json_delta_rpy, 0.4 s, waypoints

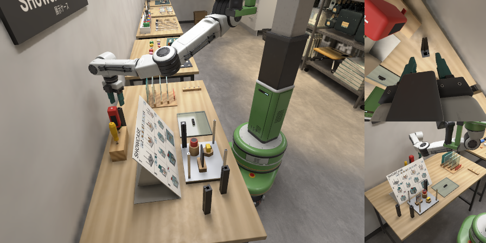R 877 -175 192, 0 0 -100, 63 -78 0, 52. Base. Camera 963 850 768, -33 -73 -60, -90 44 -4

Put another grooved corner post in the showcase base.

{"arm": {"position": {"x": 0.3, "y": -0.9, "z": -50.1}}}
